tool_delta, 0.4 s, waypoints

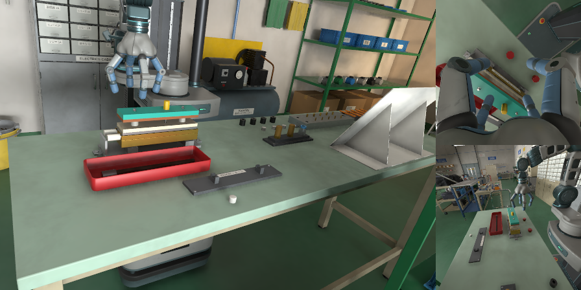R -214 242 910, 0 100 0, 86 0 51, 103, tips 0 -61 157, 61 0 158, 0 61 158, -61 0 157. Base. Camera 404, 6 40 92, 99 -14 0

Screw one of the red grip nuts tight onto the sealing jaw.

R527483535500501414499t500500500i500500500m500500500r500500500 B500500500
